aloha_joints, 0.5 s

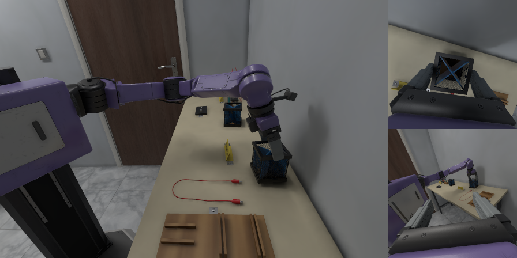R joints 149 104 43 132 2 -68 133, 352 -173 301, 2 100 -7, 100 -3 -4, 94. L joints 77 62 115 75 32 109 15, 605 501 115, 23 20 -95, 65 -76 0, 87. Torso joints 663. Base. Camera 749 7 444, -60 65 -47, 76 64 -9
[1.339, 1.085, 2.008, 1.307, 0.551, 1.905, 0.256, 0.92, 2.595, 1.817, 0.754, 2.307, 0.030, -1.194, 2.324, 1.00, 0.663, 0.000, 0.000, 0.000]

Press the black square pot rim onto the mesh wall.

[1.321, 1.086, 2.009, 1.307, 0.560, 1.882, 0.269, 1.00, 2.595, 1.816, 0.753, 2.306, 0.030, -1.193, 2.322, 1.00, 0.663, 0.000, 0.000, 0.000]
